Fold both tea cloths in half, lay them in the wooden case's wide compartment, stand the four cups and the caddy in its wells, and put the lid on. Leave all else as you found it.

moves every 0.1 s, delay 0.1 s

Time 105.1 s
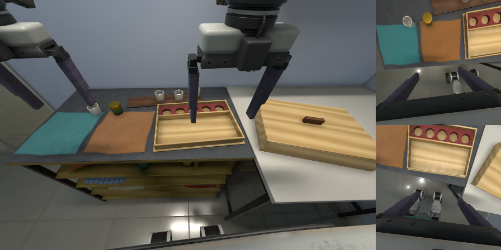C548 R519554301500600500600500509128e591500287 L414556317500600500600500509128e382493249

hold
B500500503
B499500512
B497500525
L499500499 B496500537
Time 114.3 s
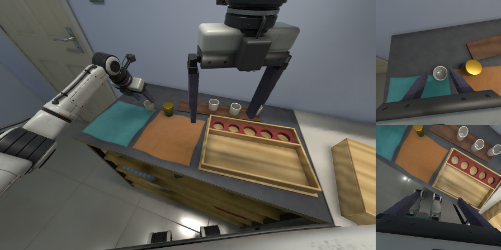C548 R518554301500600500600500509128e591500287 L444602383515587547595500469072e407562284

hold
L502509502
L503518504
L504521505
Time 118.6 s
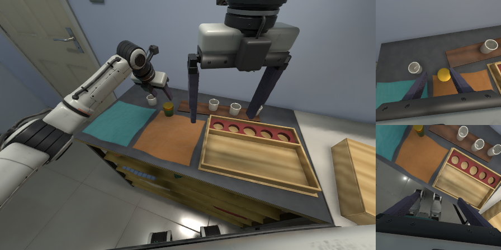C548 R518554301500600500600500509128e591500288 L470593376515586548595500469071e416561288

L504517502
L501507501
hold
hold
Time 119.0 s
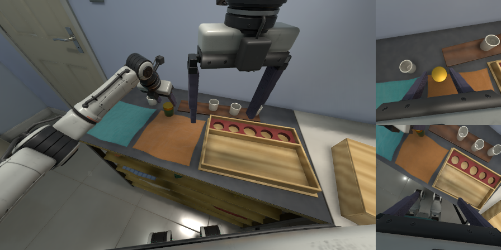C548 R518554301500600500600500509128e591500287 L473600376515587547595500469071e418564287

L500509502
L501518504
L502521504
L501518504500500500478
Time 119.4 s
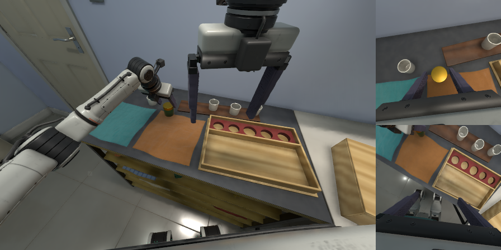C548 R518554301500600500600500509128e591500287 L473604376516587547595500469071e419565287

L501511502
L500504501
L500501500
hold
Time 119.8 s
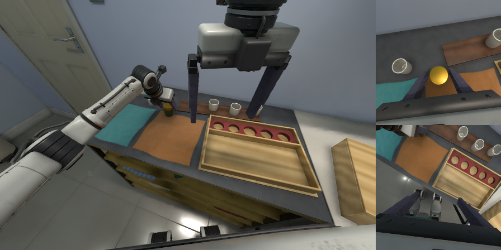C548 R518554301500600500600500509128e591500287 L473609377516587547595500469059e420567286

hold
hold
L500500500500500500494
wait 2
L500489503
L500480509
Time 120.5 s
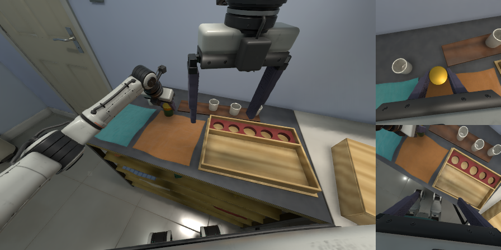C548 R518554301500600500600500509128e591500287 L473609377516587547595500469053e420567286

L502482522
L502491532
L502501529
L501509520
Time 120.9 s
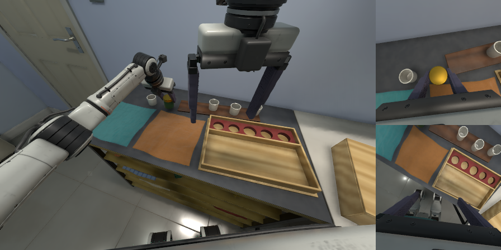C548 R518554301500600500600500509128e591500287 L474603388516587547595499469053e427560291

L500514512
L500515506501500500520
L501510502
L500504500
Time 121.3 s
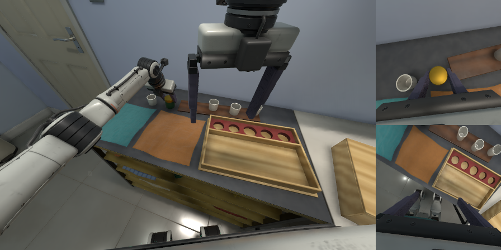C548 R518554301500600500600500509128e591500287 L474609392516587547595500469060e434558292

L500501500
hold
hold
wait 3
R492504505499506502496 L500488500
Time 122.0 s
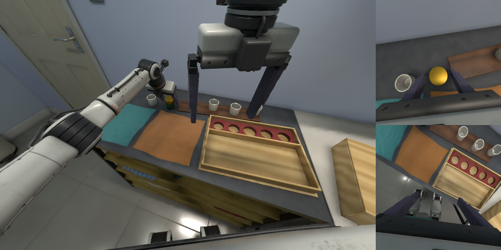C548 R518554301500600500600500509128e591500287 L474609392516587547595500469073e434558292

R482508510498513504489 L500475500
R473512514497519505500 L497465500
R466515518496523507481 L493461499e492480504
R463516521496526508500 L490471497499502501500
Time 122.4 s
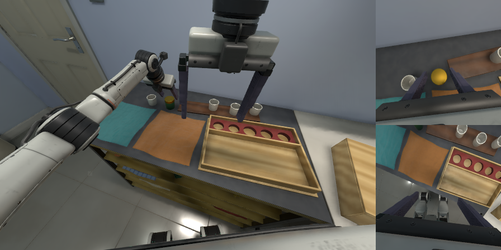C548 R511557305495600497599505491128e587501290 L474600392516587548595500469073e433554293

R462517522496527508473 L486485496499506504497
R461517522496528508500e481505509 L482494495498513507500
R461516522496528509492 L476498493496519511500
R462516522496527509500 L468500491495522514497
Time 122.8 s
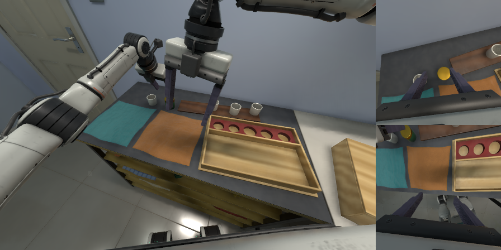C548 R495565315482598495586514451101e578504295 L468591390515588544591505459070e428549293

R462516523496527508492 L462502490495523514494
R461516524497528508500 L458503489495524514500
R461516524497528509492 L457503488495525515496
R462516524496528509500 L458501489496525515500
